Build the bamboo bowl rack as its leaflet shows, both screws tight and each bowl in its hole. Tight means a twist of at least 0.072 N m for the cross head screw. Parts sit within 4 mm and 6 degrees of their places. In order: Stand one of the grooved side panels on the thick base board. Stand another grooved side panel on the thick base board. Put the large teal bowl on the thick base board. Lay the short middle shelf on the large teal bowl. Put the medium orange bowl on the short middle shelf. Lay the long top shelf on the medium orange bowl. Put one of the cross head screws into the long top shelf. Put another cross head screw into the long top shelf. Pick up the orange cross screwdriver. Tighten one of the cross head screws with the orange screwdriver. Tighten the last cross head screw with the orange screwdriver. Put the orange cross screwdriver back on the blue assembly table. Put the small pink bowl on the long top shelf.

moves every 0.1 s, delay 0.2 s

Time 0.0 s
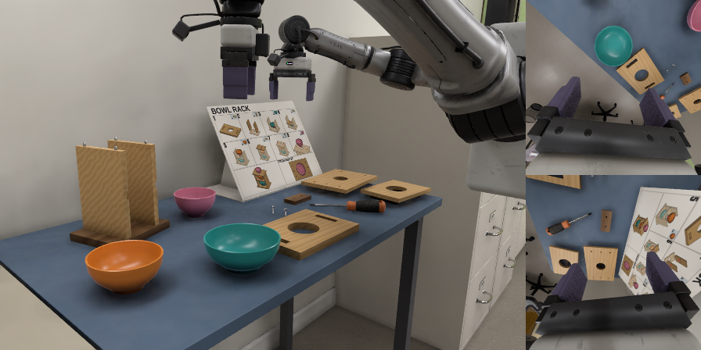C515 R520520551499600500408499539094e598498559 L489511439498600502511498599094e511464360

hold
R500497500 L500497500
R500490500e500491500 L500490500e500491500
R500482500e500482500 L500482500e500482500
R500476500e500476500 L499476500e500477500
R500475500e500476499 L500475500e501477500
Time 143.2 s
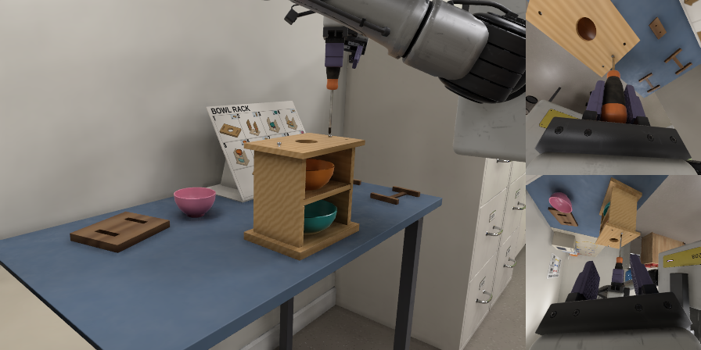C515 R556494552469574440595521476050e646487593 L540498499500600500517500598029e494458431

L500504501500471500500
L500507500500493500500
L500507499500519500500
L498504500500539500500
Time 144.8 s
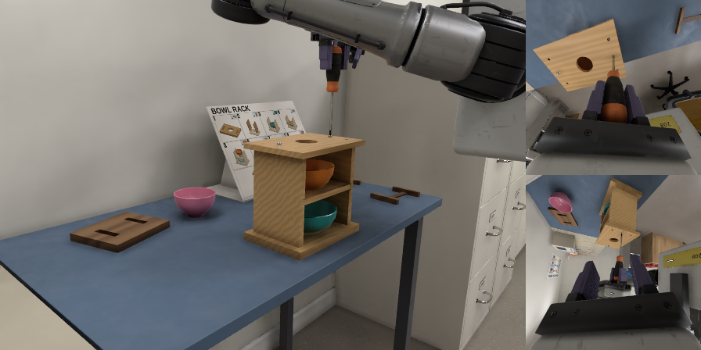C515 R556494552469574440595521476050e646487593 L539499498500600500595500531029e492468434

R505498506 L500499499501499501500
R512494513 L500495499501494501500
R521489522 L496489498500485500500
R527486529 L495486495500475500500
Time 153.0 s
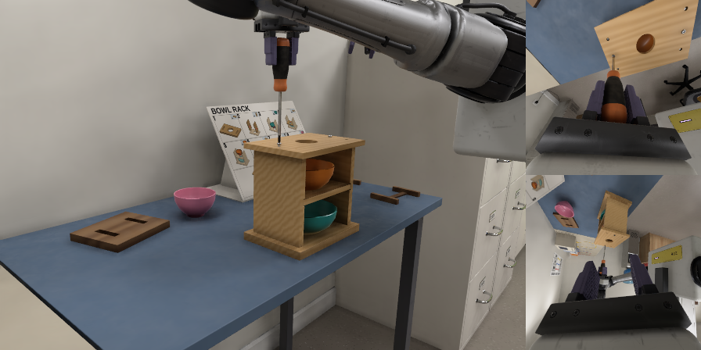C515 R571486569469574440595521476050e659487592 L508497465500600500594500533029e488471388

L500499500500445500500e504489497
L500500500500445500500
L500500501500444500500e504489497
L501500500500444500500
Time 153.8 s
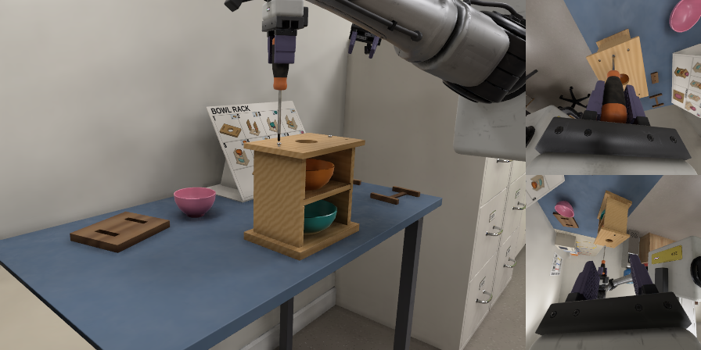C515 R571486569469574440595521476050e659487592 L508497465500600500463500593029e491463386

L500500500500444500500
L500499500500444500500
L498499500500444499500e505489498
L498500500500444499500
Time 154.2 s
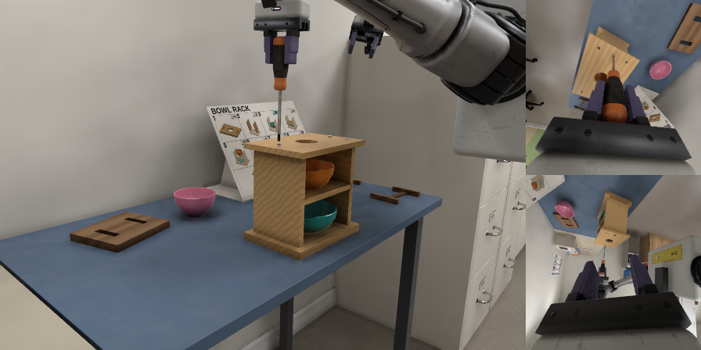C515 R571486569469574440595521476050e659487592 L508497465500600500407500536029e493458385

L500500500500444500500e507487498
L500500499500445500500
L500499499500444500500
L500500500500444500500e508487499
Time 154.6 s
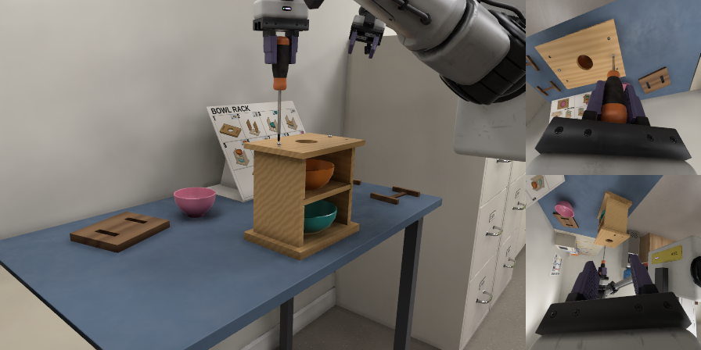C515 R571486569469574440595521476050e659487592 L508497465500600500410500456029e495453384

L500500500500444500500
L500499500500444500500
L500499499500444500500e509485500
L500500500500444500500
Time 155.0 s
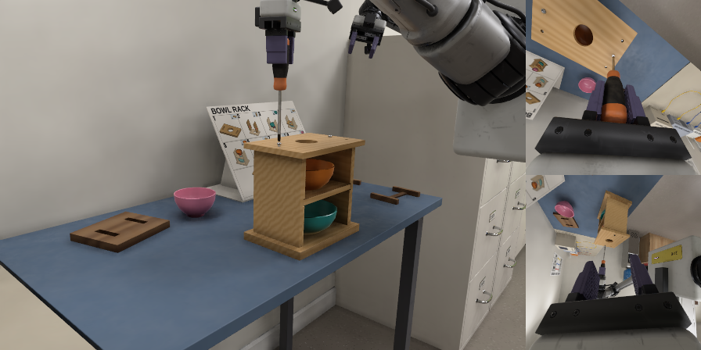C515 R571486569469574440595521476050e659487592 L508497465500600500463500407029e499448384

L500501500500448500500e510485501
L500505500500467500500
L500507500500492500500
L500506500500521500500
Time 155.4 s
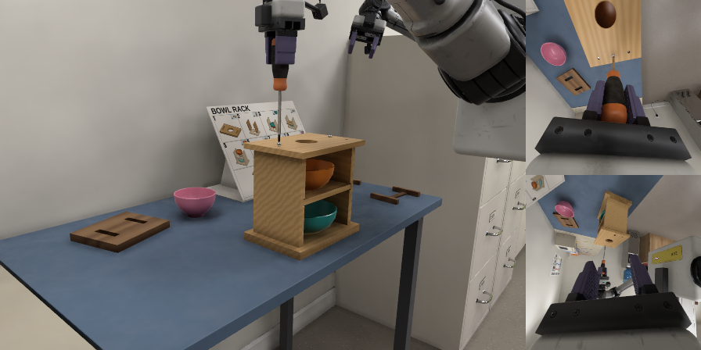C515 R571486569469574440595521476050e660487592 L507497465500600500541500409029e502442384

L500505500500544500500
L500505500500555500500e490515500
L500504500500557500500e492513500
L500504500500556500500e492514500
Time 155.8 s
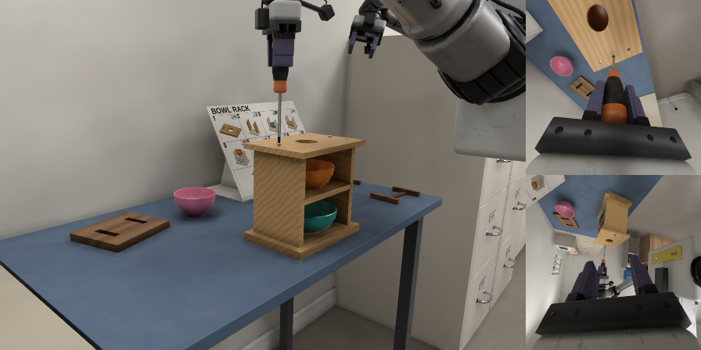C515 R571486569469574440595521476050e659487592 L507498465500600500511500401029e501445384

L501504500500557501500e491515501
L501504500500557501500e491514501
L499504500500557500500e492513501
L499504500500557500500e493514501
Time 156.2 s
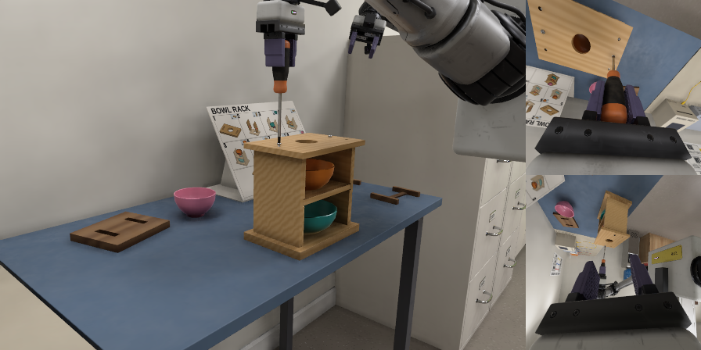C515 R571486569469574440595521476050e659487592 L508498465500600500434500425029e497450384

L501504500500557501500e493514501
L501504500500557501500e493513501
L499504500500557500500e494512501
L499504500500557500500e494512501
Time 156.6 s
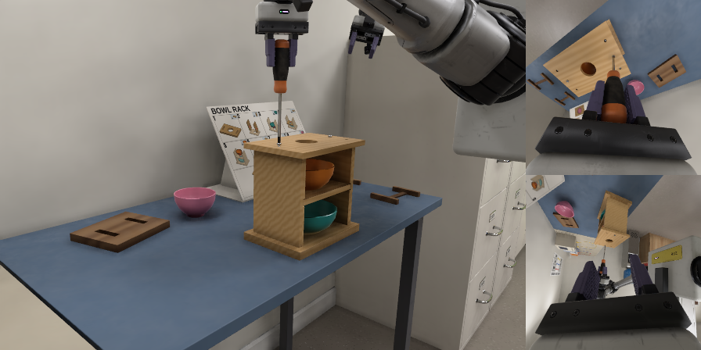C515 R571486569469574440595521476050e659487592 L508498465500600500400500498029e495455384

L501504498501557501500e494514501
L501504499501557501500e495512501
L499504500500557500500e495511502
L499504500500557500500e495512502
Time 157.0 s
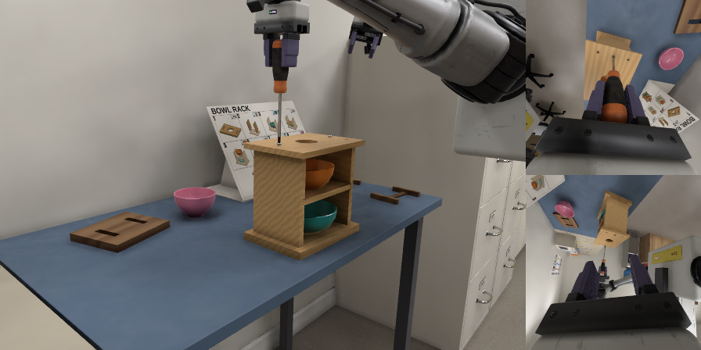C515 R571486569469574440595521476050e659487592 L508498465500600501431500572029e492459385

L501504500500557501500e495512502
L501504499501557501500e496512502
L500504500500557500500e496510502
L499504500500557500500e496511501
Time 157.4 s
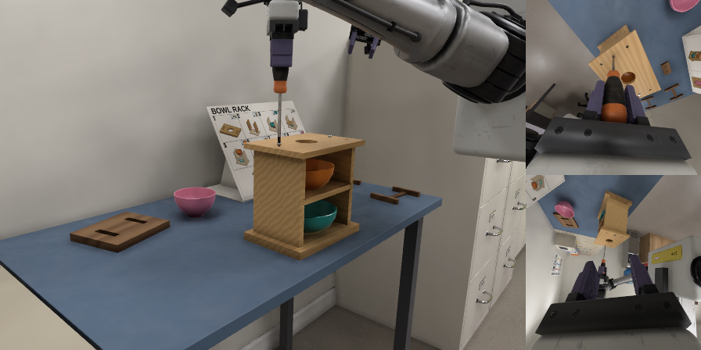C515 R571486569469574440595521476050e659487592 L508498465500600500507500600029e490464386

L499504500500557500500e496511503
L499504499501557500500e496512501
L499504499501553500500e497510501
L501504500500534501500e497508500
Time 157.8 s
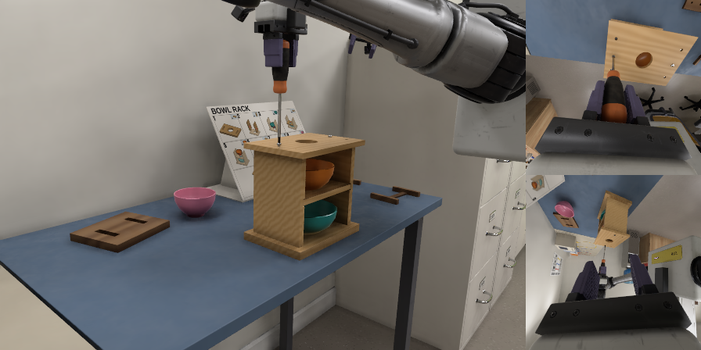C515 R571486569469574440595521476050e659487592 L508498465500600500578500563029e489467387

L501504500500513501500
hold
hold
L500499500
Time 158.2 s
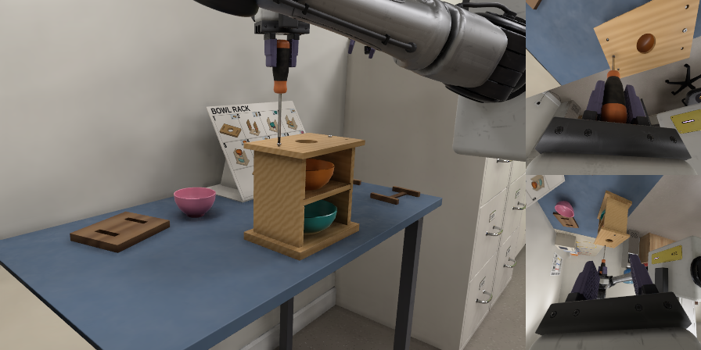C515 R571486569469574440595521476050e659487592 L508499465500600500596500527029e488470387

L500495500500497500500
L500494500500478500500
L500497500500457500500e503491498
L500499500500446500500
L500500500500444500500e504490497
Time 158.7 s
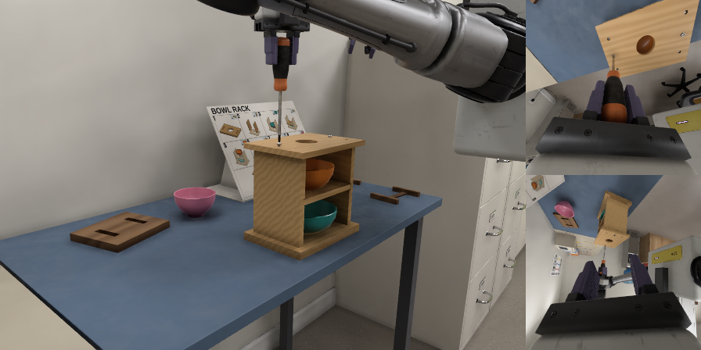C515 R571486569469574440595521476050e659487592 L508497465500600500595500533029e488469387

L500500501500444500500
L500499501500444500500e504490498
L500499501500444500500
L500500500500444500500e505488497
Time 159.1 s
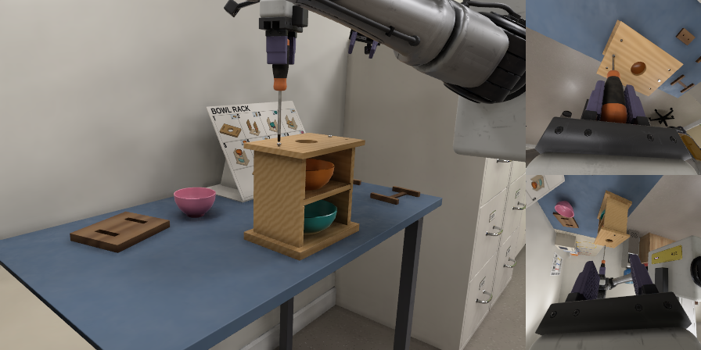C515 R571486569469574440595521476050e659487592 L508497465500600500534500594029e490465386

L500500500500445500500
L500499500500444500500
L500500500500444500500e505489497
L500500500500444500500
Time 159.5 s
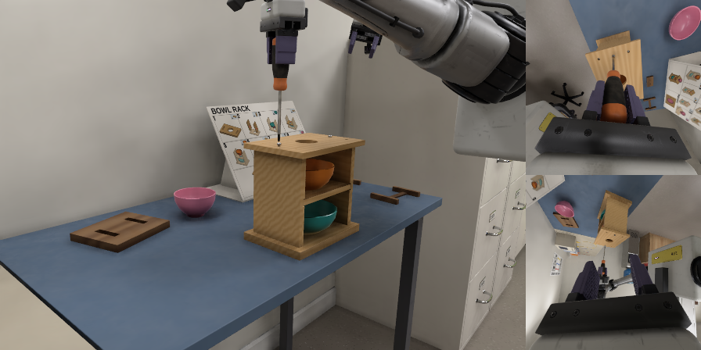C515 R571486569469574440595521476050e659487592 L508497465500600500454500589029e492460386

L500500500500444500500e506488497
L500500501500444500500
L499499500500444500500e507488498
L499499500500445500500
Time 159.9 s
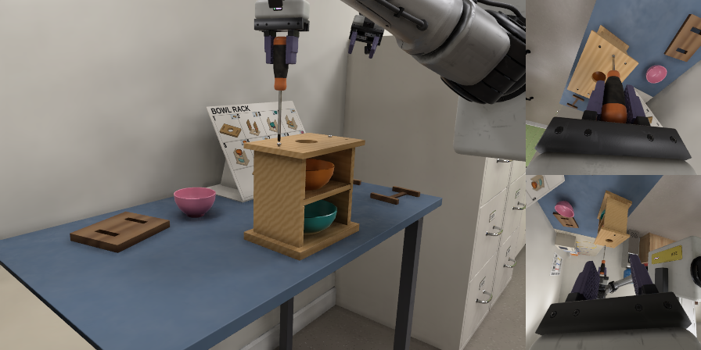C515 R571486569469574440595521476050e660487592 L508497465500600500403500526029e494456385

L500499500500445500500
L500500500500444500500e507487498
L500500499501444500500
L500500498501444500500e509486498
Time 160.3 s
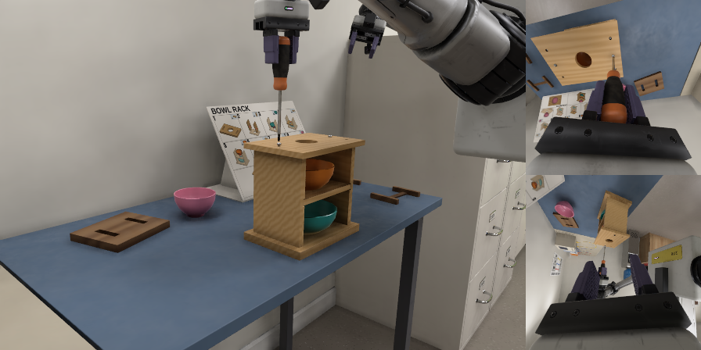C515 R571486569469574440595521476050e659487592 L508497465500600500416500446029e496451384

L500500499500444500500
L500499500500444500500e510485501
L500499501500444500500
L500500500500448500500
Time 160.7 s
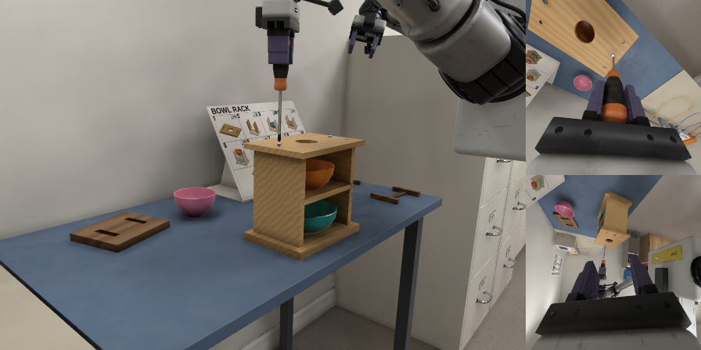C515 R571486569469574440595521476050e660487592 L508497465500600500483500402029e500445383

L500505500500467500500e500501500
L500508500500492500500e493510499
L500506500500521500500e491513499
L500505500500544500500e490514500
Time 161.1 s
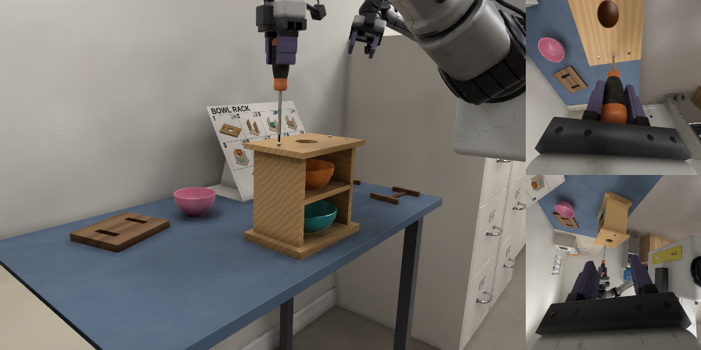C515 R571486569469574440595521476050e659487592 L508497465500600500547500412029e503442384

L500505500500555500500e490516500
L500504500500557500500e491515500
L500504500500557500500e492514500
L500504500500557500500e492514501
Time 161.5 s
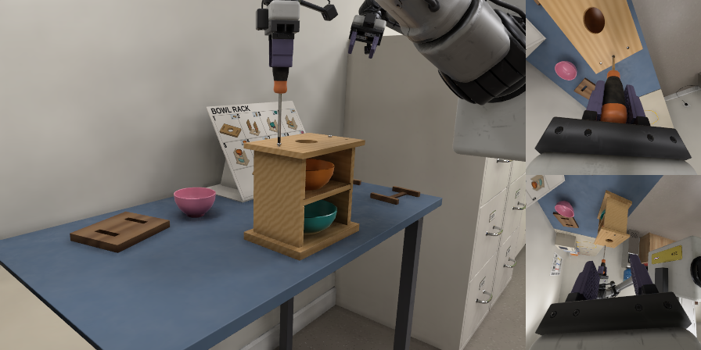C515 R571486569469574440595521476050e659487592 L508499465500600500500500400029e499447384

L499504500500557500500e492514501
L499504500500557500500e492514501
L501504500500557501500e493513501
L501504500500556501500e494512501
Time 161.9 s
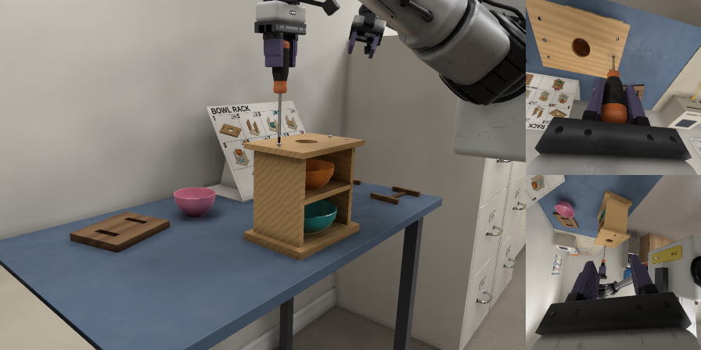C515 R571486569469574440595521476050e659487592 L508499465500600500434500425029e496452384

L501504500500557501500e494512501
L499504500500557500500e494512501
L499504500500557500500e495510501
L500504500500557500500e497506500
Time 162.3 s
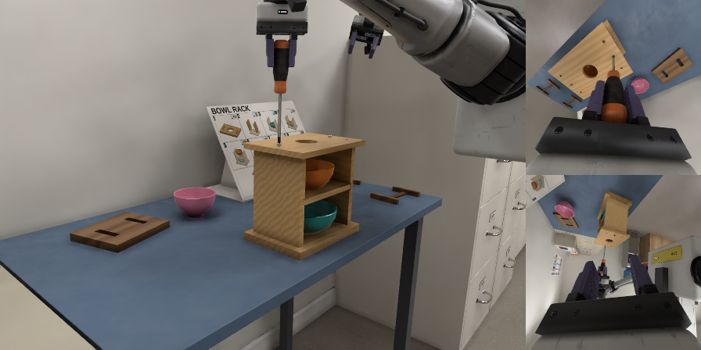C515 R571486569469574440595521476050e659487592 L508499465500600500400500508029e493457385

L501504499501557501500e497508500
L501504499501557501500e496510500
L501504500500557501500e495511501
L499504500500557500500e495512502
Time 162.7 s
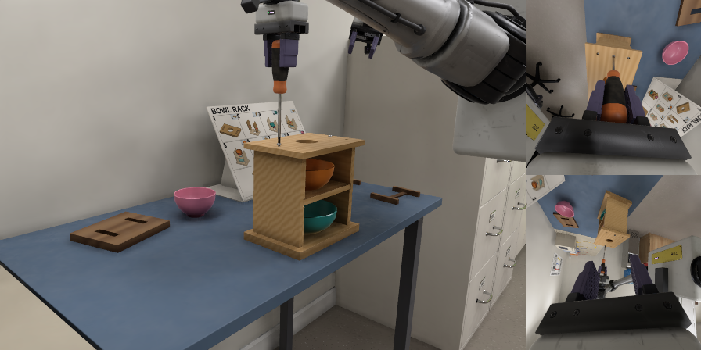C515 R571486569469574440595521476050e659487592 L508499465500600500439500579029e492460385

L499504500500557500500e495512501
L499504499501557500500e496512502
L501504499501557501500e496511501
L501504500500557501500e496511502
